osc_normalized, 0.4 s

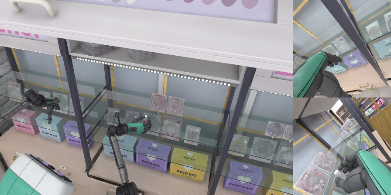R 649 -288 62, 90 -40 -15, -40 -91 1, 19, tips 17 33 124, 21 67 126, 3 67 126, -12 77 122, -28 79 109. L 579 221 115, 0 0 -100, -100 0 0, 96, tips 15 12 123, 21 -106 124, 4 -106 125, -13 -107 122, -28 -104 102. Camera -388 -349 965, 81 4 -59, 6 -100 1

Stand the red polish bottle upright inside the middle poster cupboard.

[0.000, 0.000, 0.000, 0.000, 0.000, 0.000, 0.72, 0.000, 0.000, 0.000, 0.001, -0.024, -0.001, 0.006, -0.017, -0.002, 0.000, 0.000, 0.000, 0.000, 0.000, 0.000, 0.000, 0.000, 0.000, 0.000, 0.000, 0.000, -1.00, 0.000, 0.000, 0.000, 0.000, 0.000, 0.000, 0.000, 0.000, 0.000, 0.000, 0.000, 0.000, 0.000, 0.000, 0.000]
